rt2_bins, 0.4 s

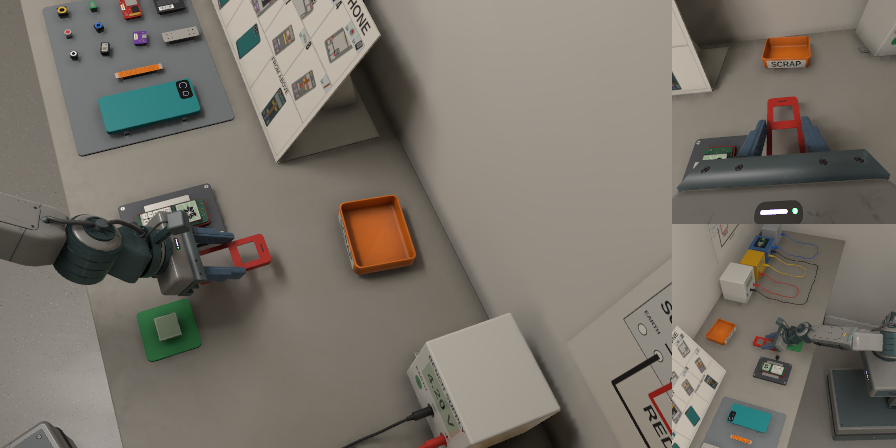R 642 27 52, 76 -25 -60, -32 -95 -1, 49. Base. Camera 422 -360 975, 36 32 -88, 77 -63 9

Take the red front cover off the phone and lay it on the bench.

0 131 113 105 128 127 128 168 128 128 128
